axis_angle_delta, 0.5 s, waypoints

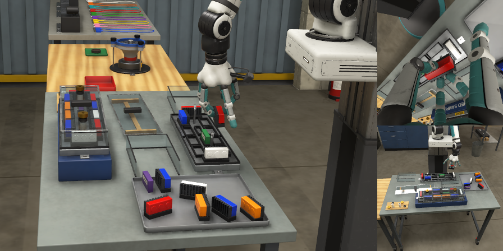R 414 163 1014, -11 -12 -99, 99 -2 -11, 24, tips 0 -20 146, 95 -31 143, 11 17 146, -11 16 146, -90 -29 145. Base. Camera 696 1819 1583, -11 -93 -35, -99 10 5

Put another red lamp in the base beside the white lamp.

position: -2.3 -3.3 -7.7; rotation: -0.05 0.24 0.97 6.5; gripper: 0.9; thumb: 0.0 1.6 -0.9; index: 0.4 -0.1 -0.3; middle: -0.5 -1.3 -0.6; ring: 0.5 -1.4 -0.8; little: 0.0 0.0 0.0
base: 0.0 0.0 0.0
